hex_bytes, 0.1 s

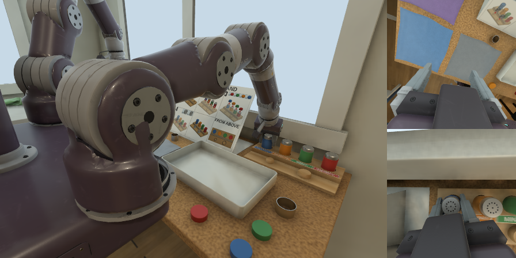R 318 332 719, 27 87 41, 83 0 -56, 41. L -318 147 865, 5 100 7, 82 0 -57, 94. Base. Camera 393, 1 37 93, 100 -2 0

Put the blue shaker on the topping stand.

800800800800800800A1D800800800800800800000800800800
